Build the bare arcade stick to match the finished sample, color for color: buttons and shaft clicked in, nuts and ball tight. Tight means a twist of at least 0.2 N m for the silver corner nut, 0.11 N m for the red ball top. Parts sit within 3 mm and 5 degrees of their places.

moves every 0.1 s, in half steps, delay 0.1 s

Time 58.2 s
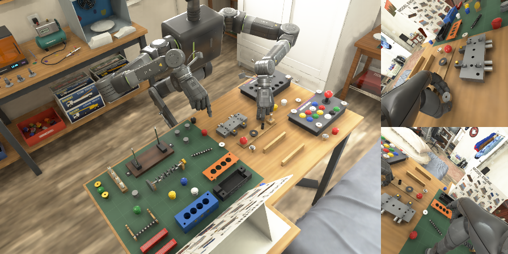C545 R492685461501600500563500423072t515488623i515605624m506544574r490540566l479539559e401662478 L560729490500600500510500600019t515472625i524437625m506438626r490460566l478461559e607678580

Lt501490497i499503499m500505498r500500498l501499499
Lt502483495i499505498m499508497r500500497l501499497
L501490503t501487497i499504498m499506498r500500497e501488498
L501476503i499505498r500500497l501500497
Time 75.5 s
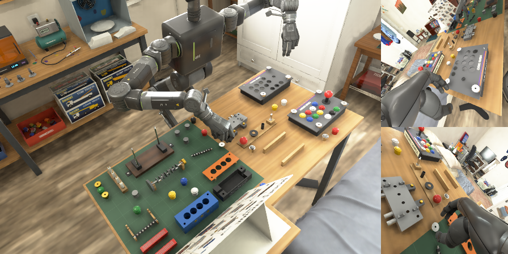C545 R512718449500600500594500465037t515521624i523573626m506573626r490540566l478539560e412672472 L604694571500600500503500600031t515477624i524430625m506430626r490460566l479461560e597664670

L535472501500462500500
L535474501501462498500
L532476502501462498500
L531478501500462500500
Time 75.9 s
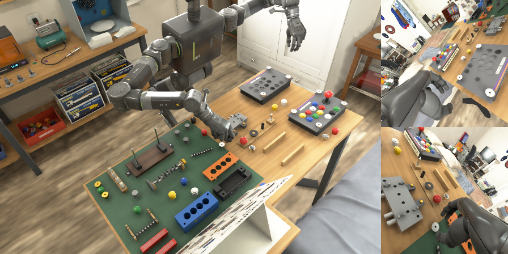C545 R512718449500600500594500465037t515521624i523573626m506573626r490540566l478539560e412672472 L612689571500600500476500597031t515477624i524430625m506430626r490460566l479461560e597664669

L526482500498464499500
L523486501501462498500
L521488502501462498500
L516492501500462500500
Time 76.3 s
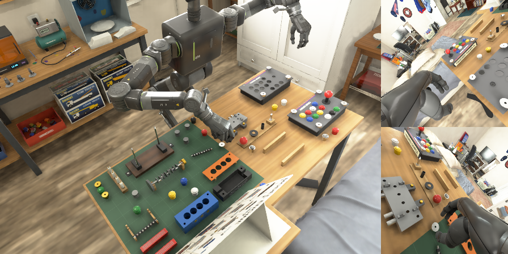C545 R512718449500600500594500465037t515521624i523573626m506573626r490540566l478539560e412672472 L618686571500600500451500587031t515477624i524430625m506430626r490460566l479461560e599664666

L512494500500462500500
L509496501500464500500
L504498501501474498500
hold
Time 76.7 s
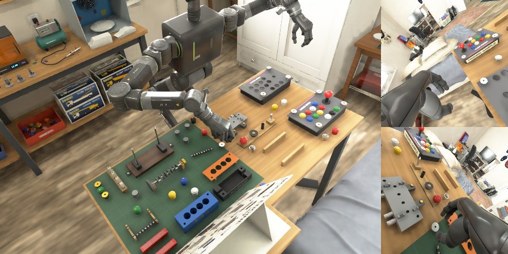C545 R512718449500600500594500465037t515521624i523573626m506573626r490540566l478539560e412672472 L621685571500600500429500571031t515477624i524430625m506430626r490460566l479461560e602664663

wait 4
L497498501
hold
hold
hold
R497508501
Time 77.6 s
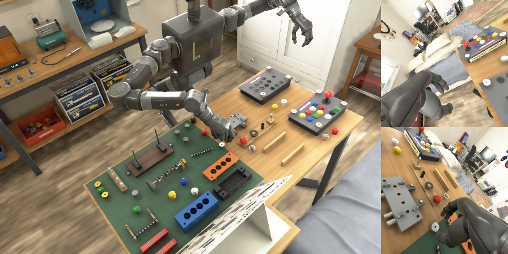C545 R512718449500600500594500465037t515521624i523573626m506573626r490540566l478539560e412672472 L621685571500600501426500567031t515477624i524430625m506430626r490460566l479461560e603664662

R496520502501500503500
R496532502
R499538502
R497536501
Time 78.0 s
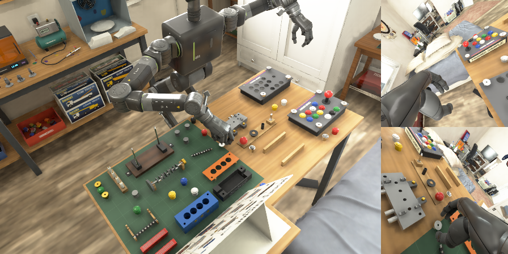C545 R511723449499600500594501465037t515521624i523573626m506573626r490540566l478539560e412673472 L621685571500600501426500567031t515477624i524430625m506430626r490460566l479461560e603664662

R497530501
R497522501
R500516500
hold
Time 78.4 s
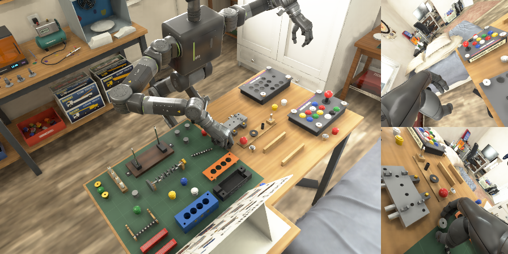C545 R511729449499600500594501465037t515521624i523573626m506573626r490540566l478539560e412675472 L621685571500600501426500567031t515477624i524430625m506430626r490460566l479461560e603664662

hold
Ri501501500m500501500
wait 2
R497500501
R497496501
Ri500501500
R499496502
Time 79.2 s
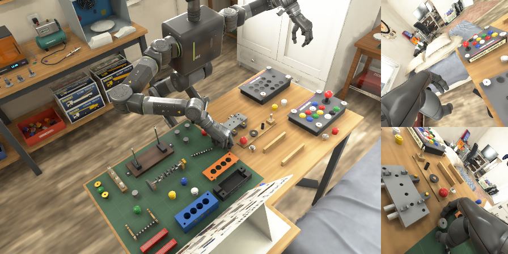C545 R511729449499600500593501465037t515521624i524573625m506573625r490540566l478539560e412675472 L621685572500600501426500567031t515477624i524430625m506430626r490460566l479461560e603664662

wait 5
R498498499
hold
hold
hold
Rt500505500i500495500m500495500
hold
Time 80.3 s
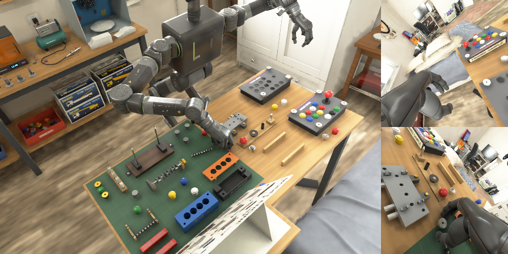C545 R511729449499600500594501465037t515521624i524573625m506573625r490540566l478539560e412675472 L621685571500600501426500567031t515477624i524430625m506430626r490460566l479461560e603664662

Rt500505500i500495500m500495500
Rt500504500i500495500m500495500
Rt500504500i500495500m500495500
Rt500504500i500495500m500495500
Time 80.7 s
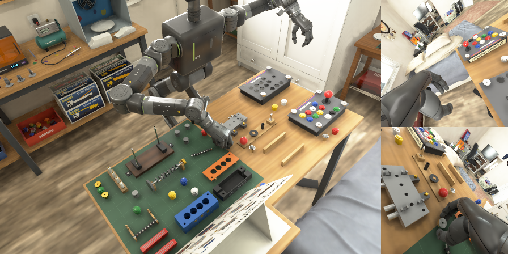C545 R511729449499600500594501465025t515527624i524567625m506567625r490540566l478539560e412675472 L621685571500600501426500567031t515477624i524430625m506430626r490460566l479461560e603664662

Rt500504500i500495500m500495500
Rt500501500i500499500m500499500
Rt501507498i499497499m500497498r500500499l501500499
Rt501514496i499494498m500495497r500500497l501500497
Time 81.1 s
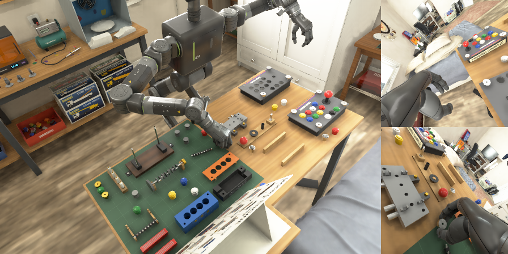C545 R511729449499600500594501465020t515528625i524563626m506563626r490540566l478539560e412675472 L621685571500600501426500567031t515477624i524430625m506430626r490460566l479461560e603664662

Rt502518494i498492497m499492496
Rr500500497l501500497
R500490500t501517495i499491497m499491497r500500497l501500497
R501476503i499490497
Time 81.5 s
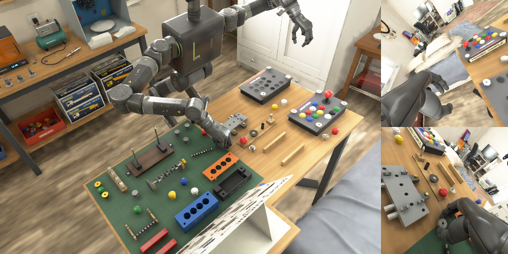C545 R511729449499600500594501465017t516531624i523563625m506562625r490540563l479539557e412675472 L621685571500600501426500567031t515477624i524430625m506430626r490460566l479461560e603664662

R505460515498502499500r500500497l500500498
R511448534500506500500
R521444555500506500500r500501497l500500498
R529448572500506500500 L499498502
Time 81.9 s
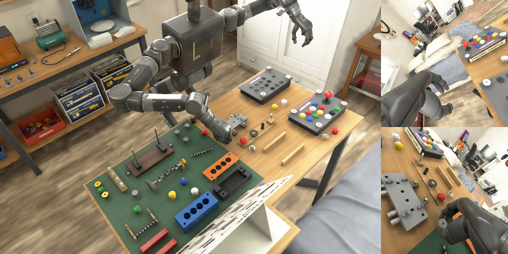C545 R512722452499600500593501463017t515530624i524562625m505562625r490540560l479539554e412673472 L621685571500600501426500567031t515477624i524430625m506430626r490460566l479461560e603664662

R531456583500506500500e529486485
R532466586500506500500i498492498r500501498l500501499
R533472589500506500500
R534476590500506500500
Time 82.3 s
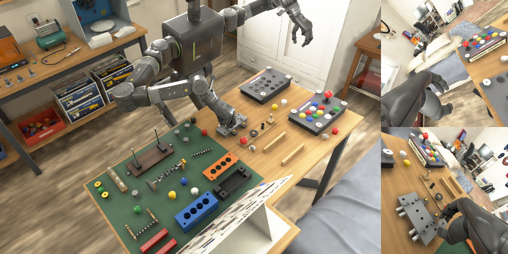C545 R518713468500600500591500459017t515530624i524562625m505562625r490541557l479540552e418671469 L621685572500600501426500567031t515477624i524430625m506430626r490460566l479461560e603665662

R534480590500506500500i499491497r500502499l500501499
R534484590502506501500
R534486590502506501500e588490483
R534486590500506500500e597486487
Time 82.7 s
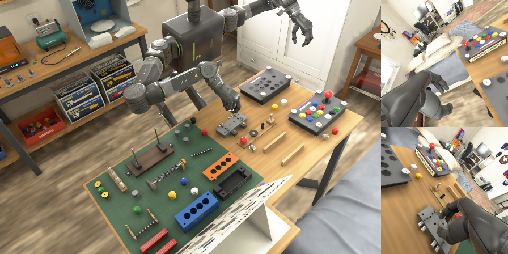C545 R526709486499600500589501455016t515530624i524562625m505562625r490543556l478541551e432671465 L621685572500600501426500567031t515477624i524430625m506430626r490460566l479461560e603665662

R533488591500506500500e607488494
R533492591500506500500e614492501
R533494591500506500500e619492512
R533498591500506500500e621492520
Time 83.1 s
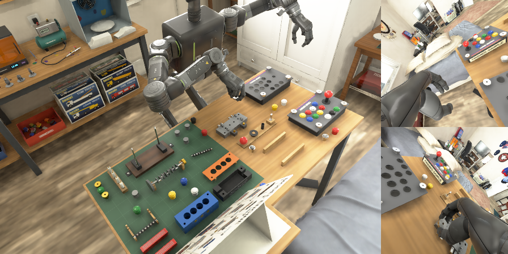C545 R533707505499600500587501451016t515530624i524562625m505562625r490543556l478541551e453668464 L621685572500600501426500567031t515477624i524430625m506430626r490460566l479461560e603665662

R535500592500506500500e623492528
R534502590500506500500
R533506589500506500500e613484546
R530510585501506498500e602464553
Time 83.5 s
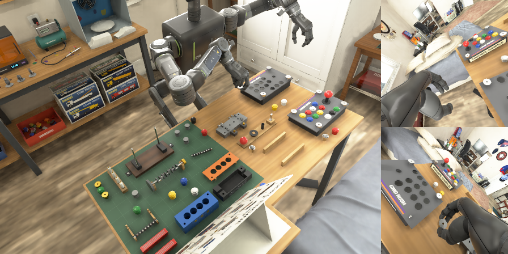C545 R541708523499600500585501447016t515530624i524562625m505562625r490543556l478541551e478667469 L621685572500600501426500567031t515477624i524430625m506430626r490460566l479461560e603664662

R525512571501506498500e581452548
R516512552500506500500t500517495m501492497l500501500e559462541
R507510529502506501500e534484525
hold
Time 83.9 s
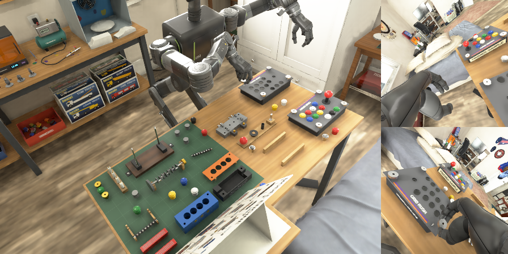C545 R547710538499600500582500443017t515530624i524562625m506562625r490543556l478541551e495659479 L621685572500600501426500567031t515477624i524430625m506430626r490460566l479461560e603664662

R499500502
hold
hold
R500508500498500499500
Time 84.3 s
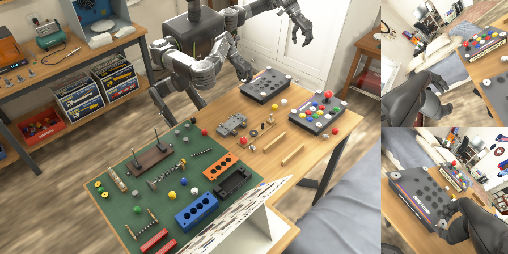C545 R547711539499600501581501442017t514530624i524562625m507562626r490543556l478542551e497659480 L621685571500600501426500567031t515477624i524430625m506430626r490460566l479461560e603664662

R502518501
R500520500499500497500
R500516500t503517494
R498512499
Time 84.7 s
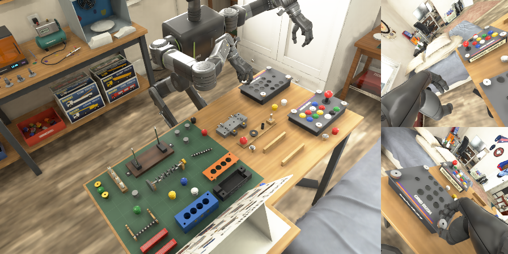C545 R548714539500600500581500442017t514530624i524562625m507562626r490543556l478542551e497661481 L621685572500600501426500567031t515477624i524430625m506430626r490460566l479461560e603664662

R497508501
R497506501
R497504501500504500500
R497502501500532500500e530478527
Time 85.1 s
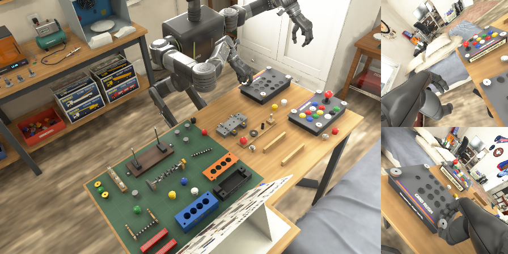C545 R548716539500600500581500442017t515530624i524562625m507562626r490543556l478542551e497662480 L621685572500600501426500567031t515477624i524430625m506430626r490460566l479461560e603664662

R497502501500564500500e552446551
R499498502499582502500e560458561
R497498501499580502500
R497498501500552500500t503517496m499490496
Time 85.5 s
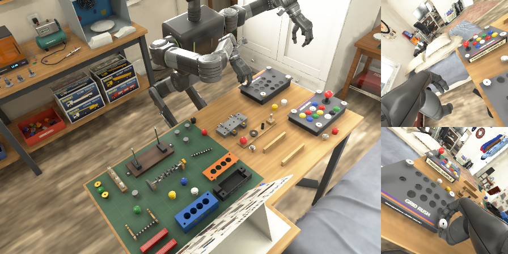C545 R548717539500600500555500417017t514530624i524562625m507563626r490543556l478542551e505656488 L621685572500600501426500567031t515477624i524430625m506430626r490460566l479461560e603664662

hold
R497498501500504500500
hold
hold
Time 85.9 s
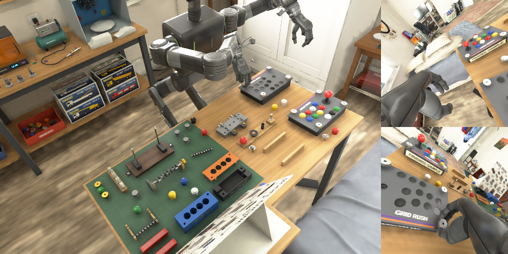C545 R548717539500600500535500406016t515530624i525562625m506563626r490543556l478542551e509657492 L621685572500600501426500567031t515477624i524430625m506430626r490460566l479461560e603664662

R497500501t502508498i499496499m500495498
Rt500499500i500499500m500499500
Ri500501500m500501500
Rt500499500i500502500m500502500
Rt500498500i500502500m500502500
Rt500497500i500503500m500502500
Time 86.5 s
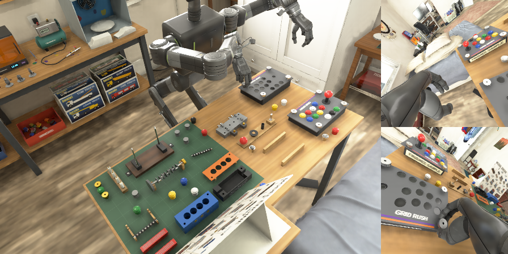C545 R548717539500600500535500406021t515529625i525564626m506565626r490543556l478542551e509657492 L621685572500600501426500567031t515477624i524430625m506430626r490460566l479461560e603664662

Rt500494500i499506500m500507500r500499504l501498502
Rm500505500l500499502
Rt501498500r500498507l500499504
Rl500499503
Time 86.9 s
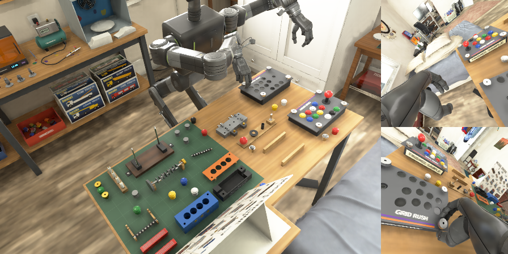C545 R548717539500600500535500406032t514523625i524570626m506571626r490542559l478541553e509657492 L621685572500600501426500567031t515477624i524430625m506430626r490460566l479461560e603664662

R497490501r499501503l501498504
R497480501r500500502l501499503e499476502
R498466499r500500502l501500504e495452504
R498458499l500500502e493438510
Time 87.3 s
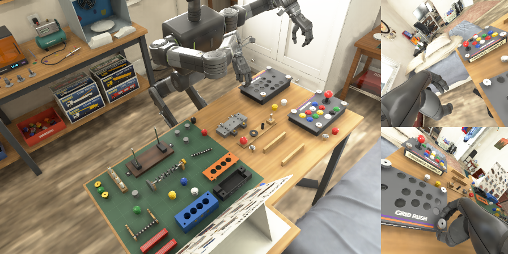C545 R548715539500600500535500406032t515523625i524570626m506571626r490541564l479539557e509656492 L621685572500600501426500567031t515477624i524430625m506430626r490460566l479461560e603664662

R498456499r500499501e491436511
R497464501r500499501e492450509
R497476501e496470509
hold
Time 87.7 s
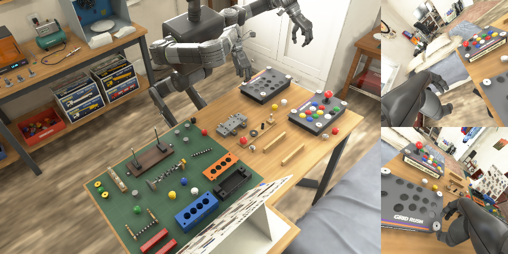C545 R548707539500600500535500406032t515523625i524570626m506571626r490540566l478539559e507644493 L621685572500600501426500567031t515477624i524430625m506430626r490460566l479461560e603665661

R498496499
hold
hold
R497498501 B499500500
